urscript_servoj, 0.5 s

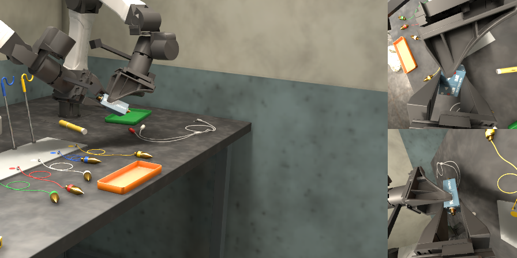R joints 53 2 129 -7 72 -107, 333 79 125, 23 81 -53, -5 -54 -84, 30. L joints 15 11 102 61 58 63, 333 97 124, -6 -53 -84, -73 60 -33, 45. Camera 1088 -1066 413, -39 89 -25, 91 41 6
servoj([0.9191, 0.0354, 2.2507, -0.1204, 1.2580, -1.8744]) # right
rq_move(154) # right
servoj([0.2676, 0.1885, 1.7883, 1.0707, 1.0101, 1.0922]) # left
rq_move(104) # left

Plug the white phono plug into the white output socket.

servoj([0.9191, 0.0354, 2.2531, -0.1203, 1.2580, -1.8745]) # right
rq_move(188) # right
servoj([0.2676, 0.1886, 1.7884, 1.0749, 1.0034, 1.0845]) # left
rq_move(25) # left
